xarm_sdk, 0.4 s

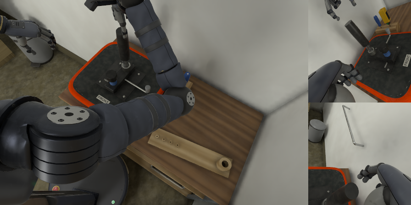R 538 -170 401, 1 1 -100, 87 50 1, 79, tips 15 0 124, 24 94 125, 6 94 126, -10 40 66, -22 39 59. L 441 132 299, 6 -9 -99, -54 84 -10, 61, tips 15 -9 125, 21 -85 126, 4 -85 125, -12 -86 122, -27 -88 109. Base. Camera 22 -361 902, 43 3 -90, 19 -98 6
right.set_servo_cartesian([537.6, -170.0, 400.8, 179.2, -0.1, 119.8])
right.set_gripper_position(703)
right.move_thumb(15.1, -0.5, 124.5)
right.move_index(23.7, 93.8, 125.4)
right.move_middle(6.2, 94.1, 125.7)
right.move_ring(-9.7, 40.1, 65.8)
right.move_little(-21.6, 38.8, 59.5)
left.set_servo_cartesian([441.5, 132.2, 299.1, -174.0, 0.1, -147.3])
left.set_gripper_position(542)
left.move_thumb(14.6, -8.9, 124.7)
left.move_index(21.0, -85.0, 125.7)
left.move_middle(4.1, -85.2, 125.3)
left.move_ring(-12.4, -86.0, 121.6)
left.move_little(-27.2, -87.7, 109.4)
base.move(0.0, 0.0, 0.0)

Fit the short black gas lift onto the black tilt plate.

right.set_servo_cartesian([452.2, -213.1, 406.7, 179.3, -0.2, 119.8])
right.set_gripper_position(708)
right.move_thumb(15.2, -0.8, 124.5)
right.move_index(23.6, 94.0, 125.4)
right.move_middle(6.1, 94.4, 125.7)
right.move_ring(-9.7, 40.2, 65.7)
right.move_little(-21.1, 39.1, 59.6)
left.set_servo_cartesian([440.7, 131.4, 299.7, -174.0, 0.2, -147.3])
left.move_thumb(14.7, -8.6, 124.7)
left.move_index(20.9, -85.7, 125.7)
left.move_middle(4.1, -85.1, 125.3)
left.move_ring(-12.4, -85.8, 121.6)
left.move_little(-27.2, -87.6, 109.4)
